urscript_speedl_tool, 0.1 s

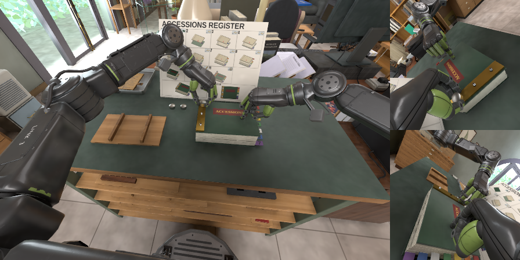R 170 368 379, -34 93 12, -88 -36 30, 0, tips 21 44 80, 16 53 126, 6 44 75, -10 40 66, -20 34 61. L 27 358 450, 1 100 -1, -97 1 25, 14, tips 21 -33 124, 24 -62 126, 5 -61 125, -10 -42 56, -22 -41 51. Base. Head 7 49. Camera 436, 0 75 66, 100 0 0

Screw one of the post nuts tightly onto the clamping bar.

speedl(in_tool([0.000, 0.000, 0.000, 0.00, 0.00, 0.00]), a=5) # right
rq_move(255) # right
set_thumb([0.000, 0.000, 0.000]) # right
set_index([0.000, 0.000, 0.000]) # right
set_middle([0.000, 0.000, 0.000]) # right
set_ring([0.000, 0.000, 0.000]) # right
set_little([0.000, 0.000, 0.000]) # right
speedl(in_tool([0.000, 0.000, 0.000, 0.00, 0.00, 0.00]), a=5) # left
rq_move(255) # left
set_thumb([0.047, 0.159, 0.063]) # left
set_index([0.016, -0.124, 0.044]) # left
set_middle([-0.004, -0.061, 0.031]) # left
set_ring([0.000, 0.000, 0.000]) # left
set_little([0.000, 0.000, 0.000]) # left
set_base([0.000, 0.000, 0.00])
set_head([0.00, 0.00])
